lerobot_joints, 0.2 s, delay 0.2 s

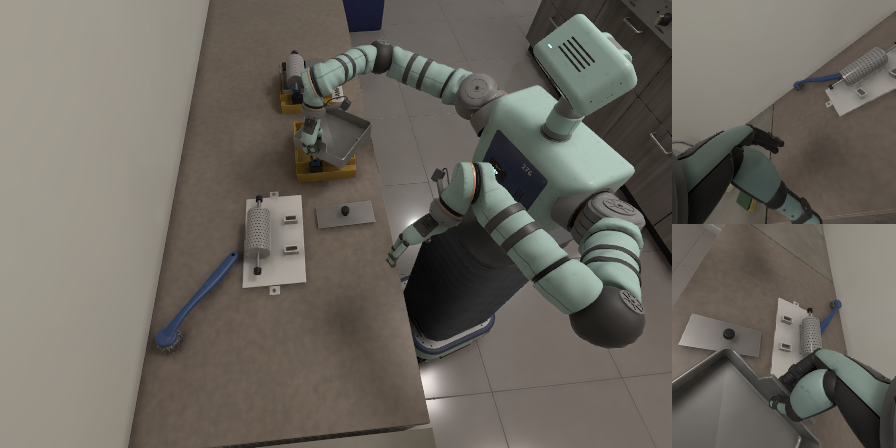R joints 68 75 -47 93 126 -107 31, 478 -333 185, -27 -23 -93, 76 54 -36, 1, tips 12 32 104, 17 45 105, 3 46 104. L joints 104 58 -71 120 116 -114 129, 426 100 258, 0 1 -100, -99 -14 0, 81, tips 13 10 103, 18 -89 104, 3 -89 105. Torso joints 377. Base. Camera 712 388 950, -20 -50 -84, -92 39 -1
{"right_j1.pos": 68.3, "right_j2.pos": 74.8, "right_j3.pos": -47.4, "right_j4.pos": 93.0, "right_j5.pos": 126.4, "right_j6.pos": -106.5, "right_j7.pos": 30.8, "right_grip.pos": 1, "right_thumb_x.pos": 12.1, "right_thumb_y.pos": 32.1, "right_thumb_z.pos": 103.7, "right_index_x.pos": 17.4, "right_index_y.pos": 44.9, "right_index_z.pos": 105.0, "right_middle_x.pos": 3.1, "right_middle_y.pos": 45.7, "right_middle_z.pos": 103.9, "left_j1.pos": 104.1, "left_j2.pos": 58.1, "left_j3.pos": -70.7, "left_j4.pos": 119.8, "left_j5.pos": 115.5, "left_j6.pos": -114.1, "left_j7.pos": 129.4, "left_grip.pos": 100, "left_thumb_x.pos": 12.7, "left_thumb_y.pos": 10.3, "left_thumb_z.pos": 103.3, "left_index_x.pos": 17.8, "left_index_y.pos": -89.0, "left_index_z.pos": 104.3, "left_middle_x.pos": 3.4, "left_middle_y.pos": -89.5, "left_middle_z.pos": 105.3, "t1.pos": 376.7, "forward.pos": 0.0, "left.pos": 0.0, "turn_left.pos": 0.0}

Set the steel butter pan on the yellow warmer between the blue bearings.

{"right_j1.pos": 70.3, "right_j2.pos": 78.7, "right_j3.pos": -52.0, "right_j4.pos": 85.7, "right_j5.pos": 123.8, "right_j6.pos": -108.3, "right_j7.pos": 44.7, "right_grip.pos": 0, "right_thumb_x.pos": 13.7, "right_thumb_y.pos": 54.4, "right_thumb_z.pos": 93.6, "right_index_x.pos": 16.4, "right_index_y.pos": 29.8, "right_index_z.pos": 98.0, "right_middle_x.pos": 3.5, "right_middle_y.pos": 38.8, "right_middle_z.pos": 100.7, "left_j1.pos": 104.1, "left_j2.pos": 58.1, "left_j3.pos": -70.7, "left_j4.pos": 119.8, "left_j5.pos": 115.5, "left_j6.pos": -114.1, "left_j7.pos": 129.4, "left_grip.pos": 100, "left_thumb_x.pos": 12.7, "left_thumb_y.pos": 10.3, "left_thumb_z.pos": 103.3, "left_index_x.pos": 17.8, "left_index_y.pos": -89.0, "left_index_z.pos": 104.3, "left_middle_x.pos": 3.4, "left_middle_y.pos": -89.5, "left_middle_z.pos": 105.3, "t1.pos": 376.7, "forward.pos": -0.1, "left.pos": -0.2, "turn_left.pos": 0.0}
